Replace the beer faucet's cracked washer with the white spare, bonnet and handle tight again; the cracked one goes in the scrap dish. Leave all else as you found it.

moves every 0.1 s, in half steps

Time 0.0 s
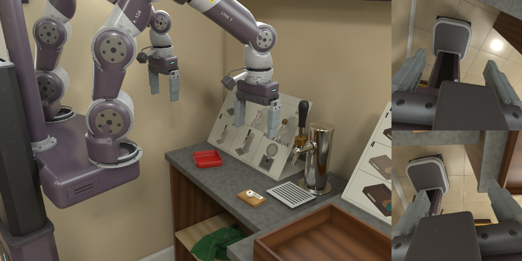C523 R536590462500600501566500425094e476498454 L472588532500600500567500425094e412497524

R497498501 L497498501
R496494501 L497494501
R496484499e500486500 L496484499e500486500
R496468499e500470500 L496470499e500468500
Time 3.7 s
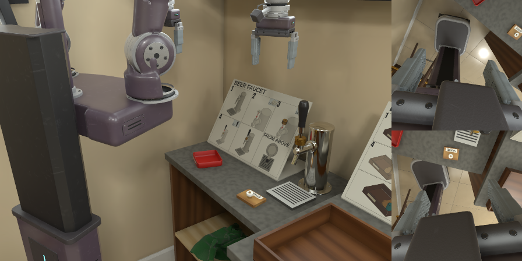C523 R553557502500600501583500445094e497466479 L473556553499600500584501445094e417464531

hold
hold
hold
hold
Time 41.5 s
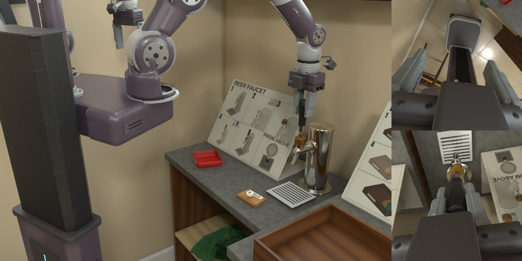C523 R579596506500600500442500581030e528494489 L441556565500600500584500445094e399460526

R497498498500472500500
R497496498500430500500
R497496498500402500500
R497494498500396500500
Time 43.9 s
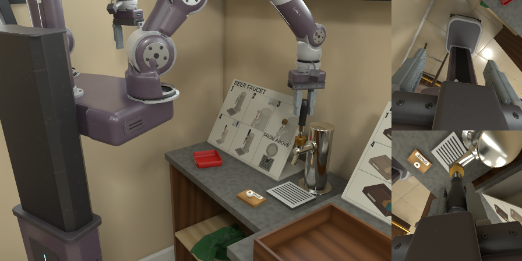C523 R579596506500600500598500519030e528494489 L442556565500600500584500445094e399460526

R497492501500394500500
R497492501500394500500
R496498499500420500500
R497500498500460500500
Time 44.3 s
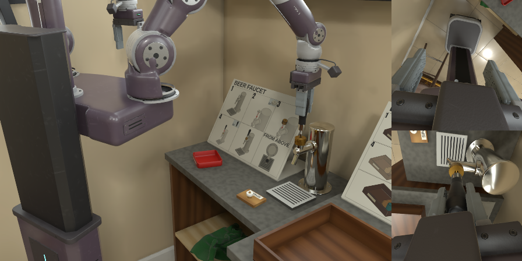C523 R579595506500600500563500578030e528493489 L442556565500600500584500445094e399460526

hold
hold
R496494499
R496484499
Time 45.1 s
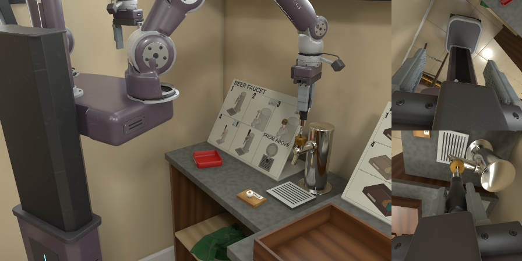C523 R580590504501600500560500580030e527491487 L441556565500600500584500445094e399460526

R520514448500510500500
R525534433500514500500
R529546423500516500500
R526562431498518499500
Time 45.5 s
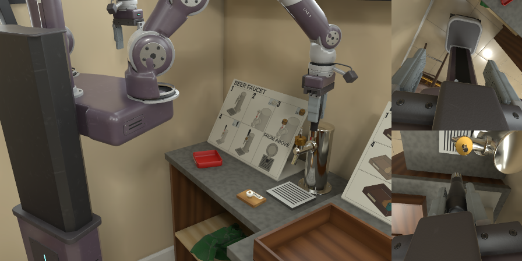C523 R585596491500600501567500574030e532495481 L442556565500600500584500445094e399460526

R519578445498520499500
R509590468498522499500
R503596485499522497500
R499598497499522497500
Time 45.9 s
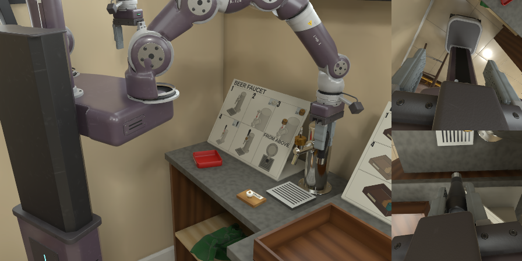C523 R589615483499600500578501563030e539508478 L442556565500600500584500445094e399460526

R497600501499522497500
R497602501501520498500
R497600501501518498500
R497594501501516498500
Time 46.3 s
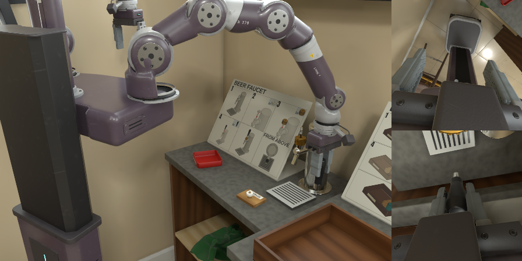C523 R589637482499600500586501551030e545525478 L442556565500600500584500445094e399460526

R497582501499512497500
R496564502
R496542502499504497500
R497522501
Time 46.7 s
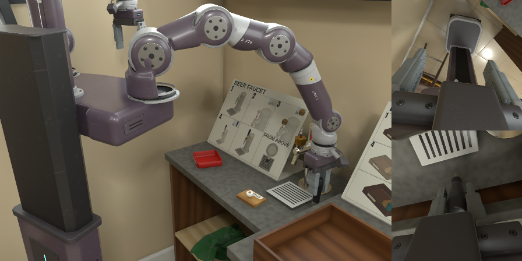C523 R589651483500600500589500546030e546538479 L442556565500600500584500445094e398460526

R497510501
hold
hold
R498498499
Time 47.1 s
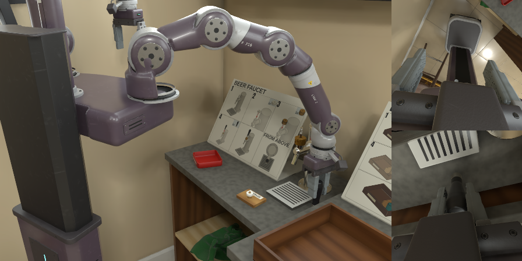C523 R589652483501600500589500545030e546539479 L442556565500600500584500445094e399460526

hold
hold
R497500501
R497502501
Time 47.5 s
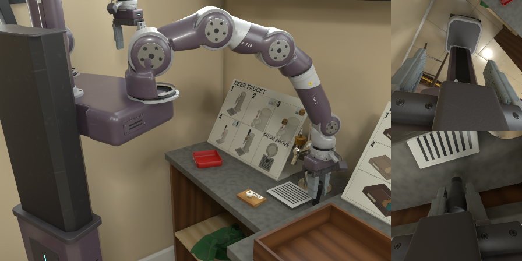C523 R589653483500600500589500545030e546540479 L442556565500600500584500445094e399460526

R497504501
R498506499
R498506499
R496506499
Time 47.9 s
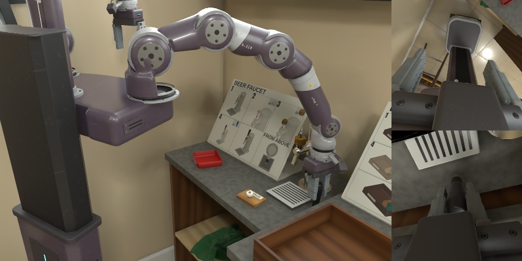C523 R589654483500600500589500545030e546541479 L441556565500600500584500445094e399460526

R497498501
hold
R498496499
hold
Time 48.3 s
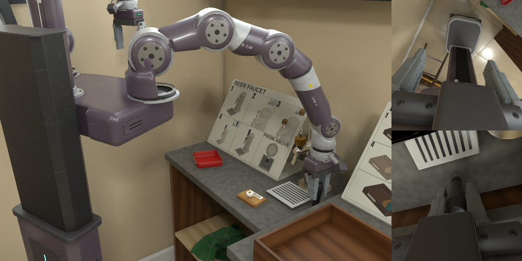C523 R589654483501600500589500545030e546541479 L442556565500600500584500445094e399460526

hold
hold
R496498499500500500522
hold
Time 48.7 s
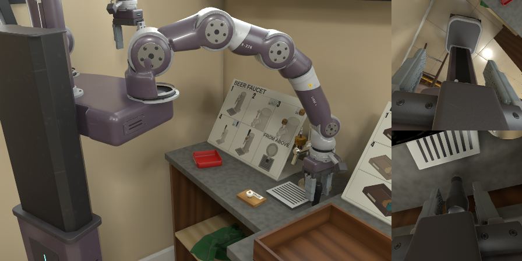C523 R589654483500600500589500545052e546541479 L441556565500600500584500445094e399460526

hold
hold
hold
hold
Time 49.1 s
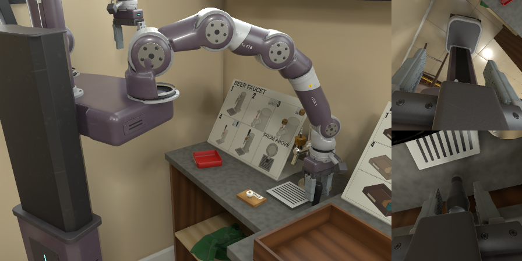C523 R589654483500600500589500545052e546541479 L442556565500600500584500445094e399460526

hold
hold
hold
hold
R497484501
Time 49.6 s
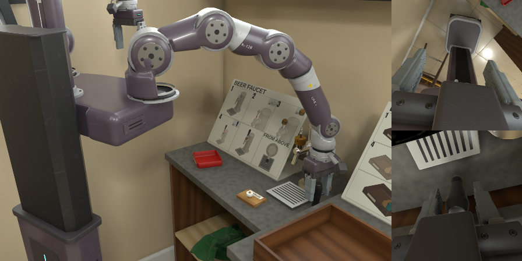C523 R589654483500600500589500545052e546541479 L442556565500600500584500445094e399460526

R497466501
R498440499500504500500
R498422499502512501500
R494414498502528501500
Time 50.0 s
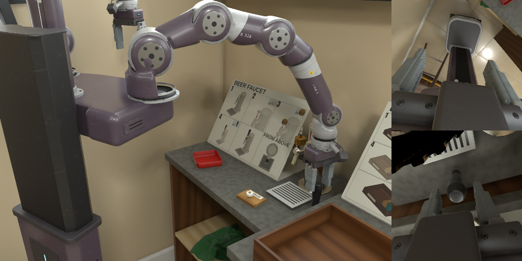C523 R589644483501600500591499542052e545531478 L442556565500600500584500445094e399460526

R488414500500542500500
R478420500500550500500
R467428502499554502500
R457440503499558502500
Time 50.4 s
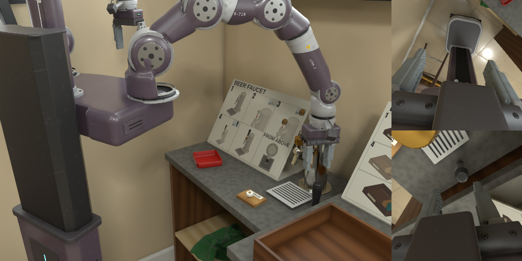C523 R585627483501600500599499510052e541515478 L442556565500600500584500445094e399460526

R452446504500560500500
R446450503500562500500
R446454503501562503500
R451454506501562503500
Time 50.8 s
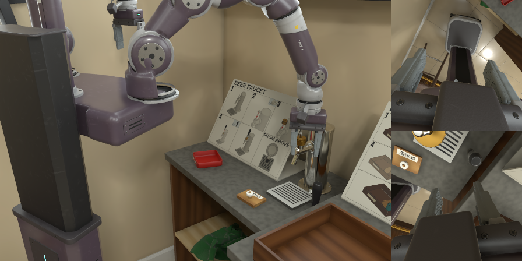C523 R575617484501600500594499467052e534503479 L441556565500600500584500445094e399460526

R455452511500562500500
R463448516500564500500
R472448520501564503500
R485446526501564503500
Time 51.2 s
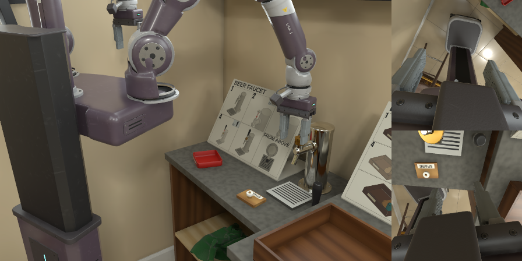C523 R568607487501600500570500429052e527493480 L441556565500600500584500445094e399460526

R496446531500564500500
R510448535500562500500
R518452538500562500500
R527456539500560500500
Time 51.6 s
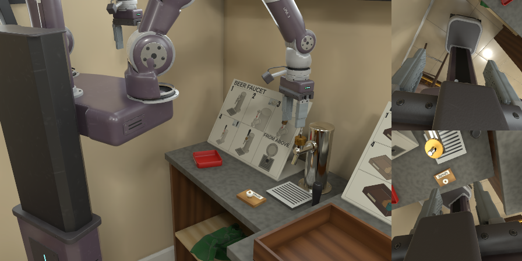C523 R570597494500600500531500405052e523488483 L441556565500600500584500445094e399460526

R531464540500560500500
R536478543500560500500
R536498543501560498500
R526530534501556498500
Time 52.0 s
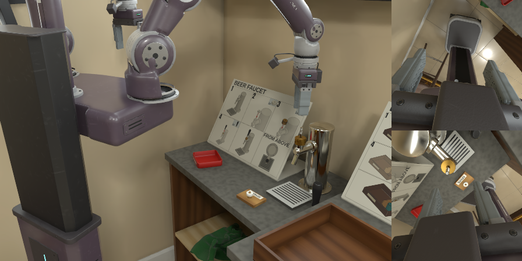C523 R577592503500600500488499401052e526491487 L441556565500600500584500445094e399460526

R514558519501554498500
R505568508501546498500
R499566502501538498500
R497560498501526498500
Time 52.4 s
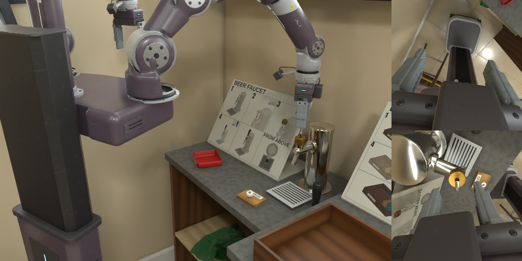C523 R579605506500600500456499410052e531500490 L442556565500600500584500445094e399460526

R497556498501516498500
R496550499501508498500
R496540499
R498526499
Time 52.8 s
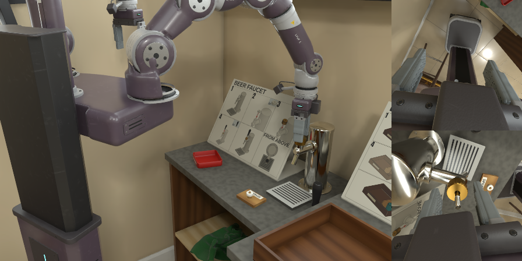C523 R579616506500600500449500414052e535507491 L442556565500600500584500445094e399460526

R498512499
hold
R496498499
hold
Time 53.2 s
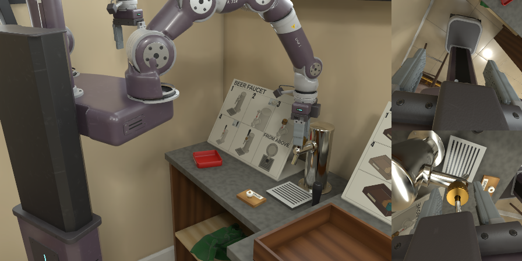C523 R579618506500600500449500414052e535508491 L442556565500600500584500445094e399460526

hold
R498498499500500500460
R498498499500500500460
R498496499500500500466
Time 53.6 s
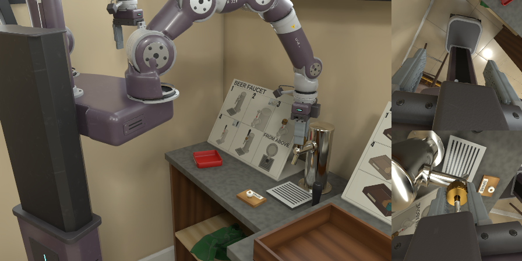C523 R579618506500600500449500414032e535508491 L442556565500600500584500445094e399460526

hold
R497496501500492500500
R497496501500454500500
R497496501500412500500
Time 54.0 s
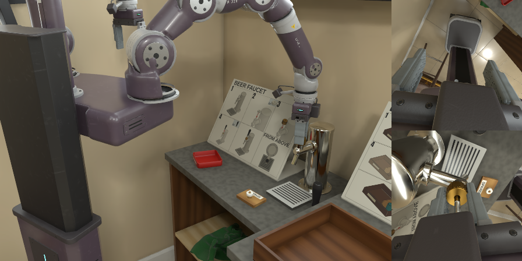C523 R579618506500600500460500408032e535508491 L442556565500600500584500445094e399460526

R497496501500390500500
R497496501499386502500
R498496499499386502500
R498496499500386500500
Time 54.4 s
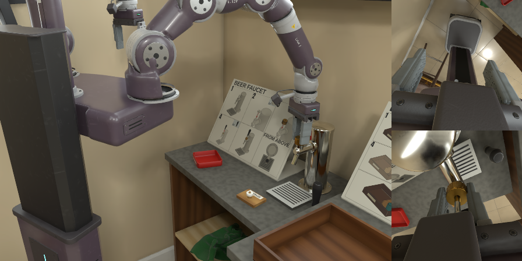C523 R579618506500600500538500408032e535509492 L442556565500600500584500445094e399460526

R498496499500386500500
R498496499502386501500
R498496499502384501500
R498496499500386500500
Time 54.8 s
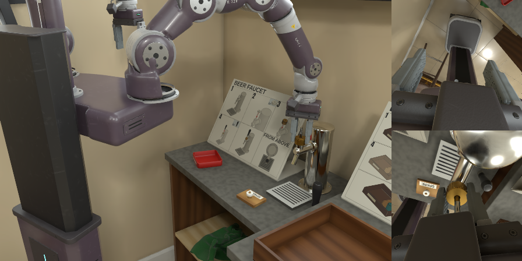C523 R579618506500600500594500466032e535508492 L441556565500600500584500445094e399460526

R498496499500386500500
R498496499499386502500
R498496499499384502500
R498496499501386503500
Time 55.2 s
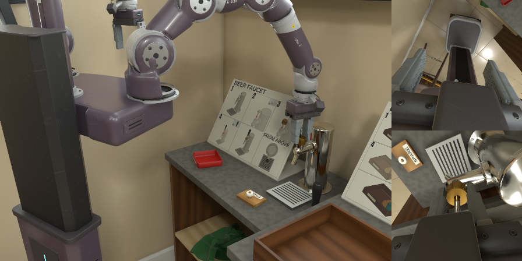C523 R579618506500600500589500546032e535508492 L441556565500600500584500445094e399460526

R498496499501386503500
R498496499500384500500
R498496499500386500500
R498496499500394500500
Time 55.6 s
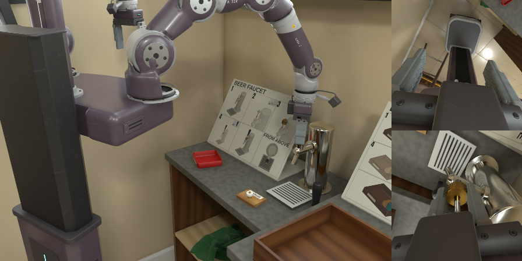C523 R579618506500600500526500596032e535508491 L442556565500600500584500445094e399460526

R498496499500432500500
R498498499500472500500
hold
hold
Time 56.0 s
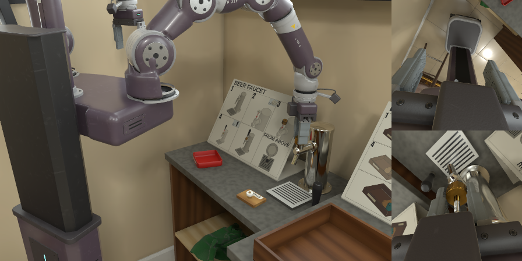C523 R579618506500600500496500600032e535508492 L441556565500600500584500445094e399460526

R498498499500500500512
hold
hold
hold
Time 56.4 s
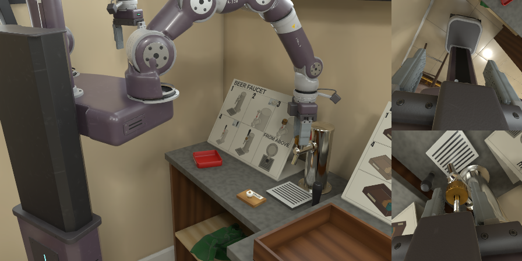C523 R580618506500600500496500600044e535508492 L442556565500600500584500445094e399460526

R496496499500508500500
R496496499501546498500
R496498499499586497500
R498498499498608499500
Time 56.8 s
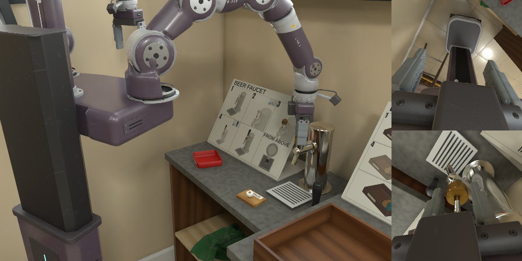C523 R579618506500600500527500596044e535508491 L442556565500600500584500445094e399460526

R498498499500612500500
R497498501500614500500
R496498499500614500500
R497496501498612499500
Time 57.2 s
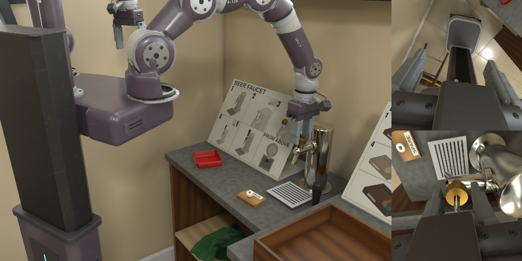C523 R579618506500600500588500547044e535508492 L442556565500600500584500445094e399460526

R498496499498614499500
R498496499501612498500
R497498498501612498500
R496498499500612500500
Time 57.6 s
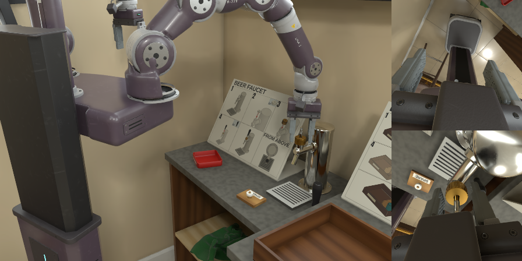C523 R579618506500600500595500468044e535508491 L442556565500600500584500445094e399460526

R497498501500614500500
R497498501498612499500
R498498499498612499500
R498496499500612500500
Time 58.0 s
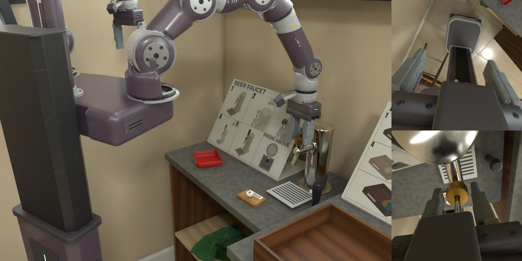C523 R579618506500600499541500409044e535508492 L442556565500600500584500445094e399460526

R498496499501612498500
R496498499501612498500
R496498499500612500500
R497498501500614500500
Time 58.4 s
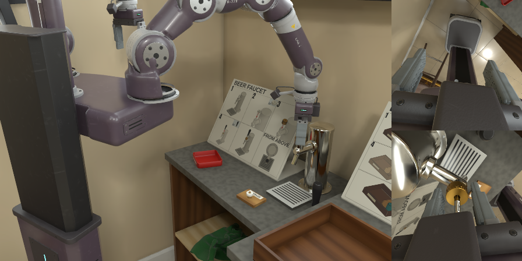C523 R579618506500600500463500407044e535508491 L442556565500600500584500445094e399460526

R498498499498612499500
R498498499498612499500
R497496501499612497500
R497496501501614498500
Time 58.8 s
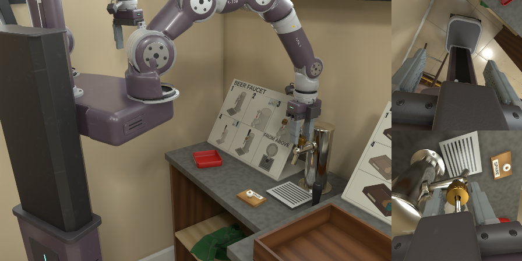C523 R579618506500600500407500463044e535508492 L442556565500600500584500445094e399460526

R496496499501614498500
R497498498500612500500
R498498499498612499500
R498498499498614499500
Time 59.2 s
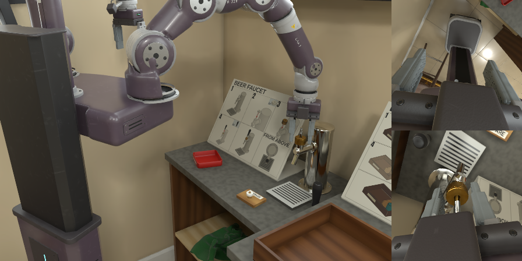C523 R579618506500600500409500542044e535508491 L442556565500600500584500445094e399460526

R497498501499606497500
R496498499501566498500
R496496499500526500500
hold
